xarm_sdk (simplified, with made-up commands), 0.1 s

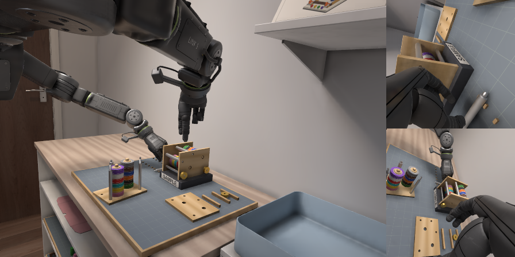R 411 -325 270, 0 0 -100, 62 79 0, 53, tips 13 6 104, 20 72 105, 5 72 105, -8 34 56, -18 32 50. L 612 33 64, 48 -4 -88, 4 100 -2, 12, tips 13 -22 105, 13 -57 105, 5 -36 62, -9 -34 56, -18 -32 50. Base. Camera 19 -768 401, 67 71 -20, 73 -68 6
right.set_servo_cartesian([411.2, -324.6, 270.4, 180.0, -0.2, 142.0])
right.set_gripper_position(564)
right.move_thumb(12.9, 6.1, 104.4)
right.move_index(20.2, 72.1, 105.3)
right.move_middle(5.0, 72.3, 105.4)
right.move_ring(-8.2, 33.6, 55.6)
right.move_little(-18.2, 32.3, 50.3)
left.set_servo_cartesian([612.2, 33.0, 64.3, -178.9, 28.9, 177.9])
left.set_gripper_position(125)
left.move_thumb(12.8, -22.2, 104.7)
left.move_index(13.1, -56.9, 105.0)
left.move_middle(5.3, -36.5, 61.9)
left.move_ring(-8.5, -33.7, 55.7)
left.move_little(-18.1, -32.4, 49.8)
base.move(0.0, 0.0, 0.0)

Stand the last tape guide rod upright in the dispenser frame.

right.set_servo_cartesian([411.0, -324.2, 270.5, 180.0, -0.2, 142.0])
right.set_gripper_position(567)
right.move_thumb(13.1, 6.2, 104.4)
right.move_index(20.1, 71.4, 105.3)
right.move_middle(4.9, 72.4, 105.4)
right.move_ring(-8.2, 33.7, 55.1)
right.move_little(-18.1, 32.3, 50.4)
left.set_servo_cartesian([614.2, 33.2, 58.5, -180.1, 29.8, 176.5])
left.set_gripper_position(128)
left.move_thumb(12.6, -22.7, 104.5)
left.move_index(12.9, -57.4, 105.4)
left.move_middle(5.2, -37.2, 62.4)
left.move_ring(-8.5, -33.8, 56.1)
left.move_little(-17.9, -32.3, 49.8)
